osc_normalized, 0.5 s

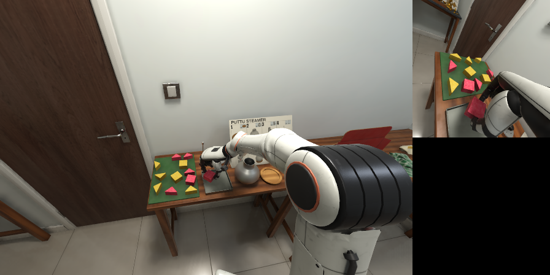R 552 299 887, 1 2 -100, 34 94 3, 28, tips 21 32 177, 22 98 178, 9 64 89, -15 60 80, -31 60 72. Camera 26 180 1522, 78 21 -59, 26 -97 0

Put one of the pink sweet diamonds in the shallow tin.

[-0.068, -0.286, -0.056, 0.000, -0.002, 0.010, 0.81, 0.000, 0.000, 0.000, 0.000, 0.000, 0.000, 0.000, 0.000, 0.000, 0.000, 0.000, 0.000, 0.000, 0.000, 0.000]
